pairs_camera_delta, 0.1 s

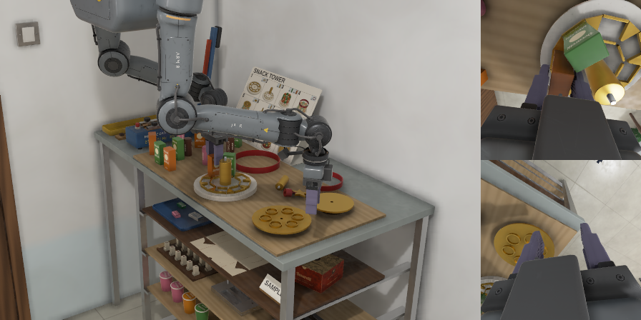R 194 118 1758, -1 92 38, -22 37 -90, 57. L -87 -3 2218, -1 92 38, 57 32 -76, 35. Base. Camera 935, 1 -92 -38

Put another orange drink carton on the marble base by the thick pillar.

R: position x=+0 y=+0 z=+0 | L: position x=+0 y=-13 z=-5 | base forward=+0 left=+0 turn_left=+0.0
